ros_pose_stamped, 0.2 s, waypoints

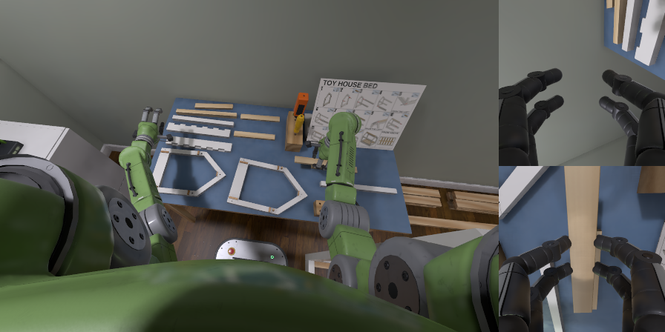R 520 -237 82, 0 1 -100, 100 1 0, 22, tips 19 -18 145, 18 21 146, -18 20 146, -18 -19 145. L 579 458 190, 93 18 -31, -33 14 -93, 45, tips 18 30 147, 18 -31 147, -18 -31 147, -18 30 147. Base. Camera 94 9 841, 43 6 -90, 13 -99 0
right_pose: {position: {x: 0.5196, y: -0.2371, z: 0.0825}, orientation: {x: -0.702, y: -0.712, z: -0.002, w: 0.005}}
right_gripper: {position: 0.0224}
right_thumb: {thumb_x: 0.0188, thumb_y: -0.0179, thumb_z: 0.1448}
right_index: {index_x: 0.0184, index_y: 0.0205, index_z: 0.1455}
right_middle: {middle_x: -0.0184, middle_y: 0.0199, middle_z: 0.1455}
right_ring: {ring_x: -0.0184, ring_y: -0.0187, ring_z: 0.1451}
left_pose: {position: {x: 0.5794, y: 0.4579, z: 0.1898}, orientation: {x: -0.568, y: 0.576, z: -0.328, w: 0.488}}
left_gripper: {position: 0.0450}
left_thumb: {thumb_x: 0.0184, thumb_y: 0.0305, thumb_z: 0.1468}
left_index: {index_x: 0.0184, index_y: -0.0306, index_z: 0.1468}
left_middle: {middle_x: -0.0184, middle_y: -0.0305, middle_z: 0.1468}
left_ring: {ring_x: -0.0184, ring_y: 0.0305, ring_z: 0.1468}
base: {forward: 0.0000, left: 0.0000, turn_left: 0.000}

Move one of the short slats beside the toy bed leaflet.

right_pose: {position: {x: 0.5834, y: -0.3104, z: 0.0554}, orientation: {x: -0.703, y: -0.711, z: 0.002, w: 0.002}}
right_gripper: {position: 0.0077}
right_thumb: {thumb_x: 0.0185, thumb_y: 0.0190, thumb_z: 0.1209}
right_index: {index_x: 0.0184, index_y: -0.0325, index_z: 0.1050}
right_middle: {middle_x: -0.0184, middle_y: -0.0324, middle_z: 0.1054}
right_ring: {ring_x: -0.0184, ring_y: 0.0320, ring_z: 0.1067}
left_pose: {position: {x: 0.5793, y: 0.4584, z: 0.1896}, orientation: {x: -0.568, y: 0.576, z: -0.327, w: 0.488}}
left_gripper: {position: 0.0453}
left_thumb: {thumb_x: 0.0184, thumb_y: 0.0305, thumb_z: 0.1462}
left_index: {index_x: 0.0184, index_y: -0.0304, index_z: 0.1470}
left_middle: {middle_x: -0.0184, middle_y: -0.0304, middle_z: 0.1470}
left_ring: {ring_x: -0.0184, ring_y: 0.0303, ring_z: 0.1469}
base: {forward: 0.0000, left: -0.0001, turn_left: 0.000}
